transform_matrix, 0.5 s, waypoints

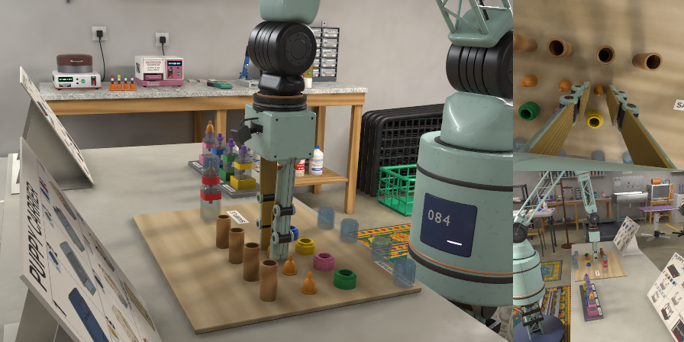R 577 -92 38, 0 0 -100, -33 -94 0, 35. Base. Camera 1223 564 418, -65 -71 -26, -74 67 3
matrix: 0.942 -0.335 -0.002 0.577 -0.335 -0.942 -0.004 -0.092 0.000 0.004 -1.000 0.038; gripper: 0.035
base: 0.000 0.000 0.000

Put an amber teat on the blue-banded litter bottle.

matrix: 0.942 -0.335 -0.001 0.577 -0.335 -0.942 -0.004 -0.092 0.000 0.004 -1.000 0.038; gripper: 0.013
